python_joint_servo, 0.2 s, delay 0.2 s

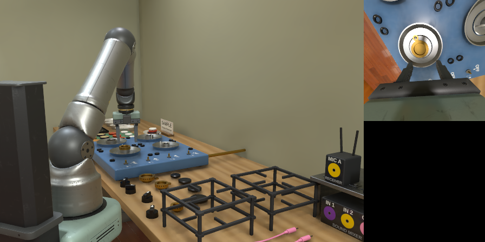R joints 3 38 29 89 -21 56 -3, 590 169 976, 3 2 -100, 57 -82 0, 61. Torso joints 535. Base. Camera -657 -598 1307, 91 38 -17, 38 -93 -1
arm.servo_j([0.047, 0.671, 0.502, 1.559, -0.364, 0.974, -0.052])
arm.gripper.move(0.061)
torso.move(0.535)
base.move(0.000, 0.000, 0.000)

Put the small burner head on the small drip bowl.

arm.servo_j([0.071, 0.456, 0.347, 1.890, -0.249, 0.759, 0.430])
arm.gripper.move(0.054)
